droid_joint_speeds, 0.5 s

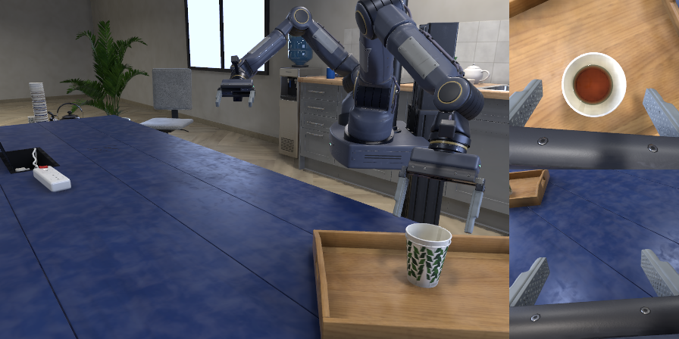R joints -16 51 3 85 60 49 63, 512 148 997, -3 91 -42, 100 3 0, 100. L joints 77 34 -36 76 59 46 107, 35 794 879, 21 38 -90, 88 -48 0, 110. Torso joints 497. Camera 261 1496 1172, 13 -95 -29, -99 -13 -1

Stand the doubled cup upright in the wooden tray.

[0.00, 0.00, 0.00, 0.00, 0.00, 0.00, 0.00, 0.09, -0.12, -0.39, -0.18, 0.10, -0.29, 0.23, 0.16, 0.00, 0.000]
